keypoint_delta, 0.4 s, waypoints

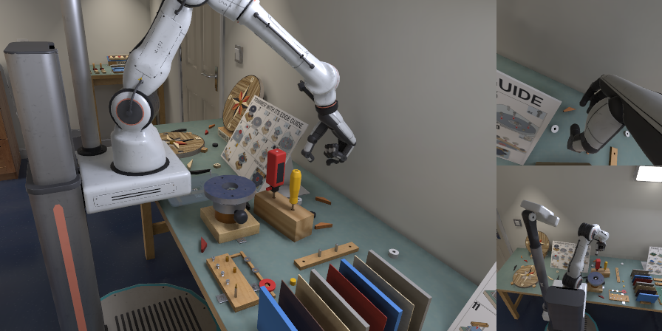R 252 461 1065, -29 96 -1, 91 28 32, 31, tips 23 29 160, 23 102 161, 8 62 105, -14 57 94, -30 55 84. Base. Camera 1434, 2 41 91, 100 -4 0

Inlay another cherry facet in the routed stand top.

R486531508575522497534496506t501513494i502488496m500500500r500500500l500500500 B500500500
